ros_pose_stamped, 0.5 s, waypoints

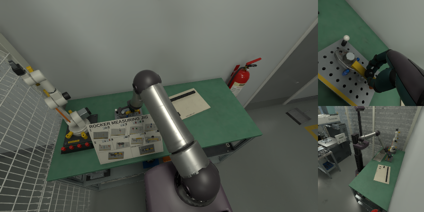R 640 221 90, 0 1 -100, 97 26 0, 15, tips 9 38 123, 24 68 125, 4 68 125, -9 40 59, -21 40 53. Base. Head -11 53. Camera 17 140 930, 59 -12 -80, -20 -98 0
pose: {position: {x: 0.6402, y: 0.2214, z: 0.0896}, orientation: {x: -0.607, y: -0.794, z: -0.004, w: 0.004}}
gripper: {position: 0.0155}
thumb: {thumb_x: 0.0095, thumb_y: 0.0377, thumb_z: 0.1225}
index: {index_x: 0.0239, index_y: 0.0680, index_z: 0.1254}
middle: {middle_x: 0.0041, middle_y: 0.0684, middle_z: 0.1249}
ring: {ring_x: -0.0094, ring_y: 0.0401, ring_z: 0.0586}
little: {little_x: -0.0212, little_y: 0.0401, little_z: 0.0531}
base: {forward: 0.0000, left: 0.0000, turn_left: 0.000}
head: {pan: -0.200, tilt: 0.920}

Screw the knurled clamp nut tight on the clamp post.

pose: {position: {x: 0.6388, y: 0.2247, z: 0.0892}, orientation: {x: -0.782, y: -0.623, z: -0.005, w: -0.001}}
gripper: {position: 0.0000}
thumb: {thumb_x: 0.0243, thumb_y: 0.0714, thumb_z: 0.1039}
index: {index_x: 0.0207, index_y: 0.0463, index_z: 0.1180}
middle: {middle_x: 0.0051, middle_y: 0.0464, middle_z: 0.1149}
ring: {ring_x: -0.0104, ring_y: 0.0416, ring_z: 0.0566}
little: {little_x: -0.0215, little_y: 0.0420, little_z: 0.0505}
base: {forward: 0.0000, left: -0.0001, turn_left: 0.000}
